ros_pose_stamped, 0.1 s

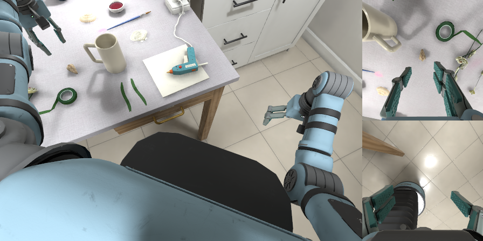R 454 -212 760, 0 0 -100, 0 -100 0, 120. L 403 604 896, 3 9 -99, -93 37 0, 52. Camera 77 22 1371, 40 15 -90, 36 -93 0
right_pose: {position: {x: 0.4542, y: -0.2119, z: 0.7598}, orientation: {x: 1.000, y: 0.000, z: 0.000, w: 0.000}}
right_gripper: {position: 0.1200}
left_pose: {position: {x: 0.4032, y: 0.6036, z: 0.8955}, orientation: {x: -0.559, y: 0.828, z: 0.030, w: 0.040}}
left_gripper: {position: 0.0515}

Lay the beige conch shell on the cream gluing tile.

right_pose: {position: {x: 0.4543, y: -0.2118, z: 0.7396}, orientation: {x: 1.000, y: 0.000, z: 0.000, w: 0.000}}
left_pose: {position: {x: 0.4034, y: 0.6037, z: 0.8742}, orientation: {x: -0.559, y: 0.828, z: 0.030, w: 0.041}}
